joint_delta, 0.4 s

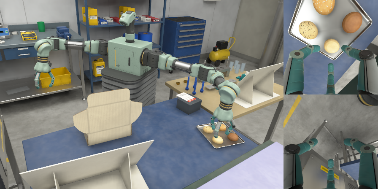R joints 98 54 -85 99 -131 114 104, 543 -323 136, 21 -3 -98, 11 99 0, 79, tips 0 -48 146, 41 24 146, -41 24 146. L joints 93 88 -87 59 -132 116 45, 309 747 68, 0 0 -100, -41 91 0, 65, tips 0 41 147, 35 -20 146, -35 -20 146. Torso joints 295. Base. Camera 1321 831 764, -77 -42 -47, -50 86 4

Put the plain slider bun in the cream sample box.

R500500500500500500500501t500500500i500500500m500500500 L499502501510501500507501t500500500i500500500m501500500 B500500500
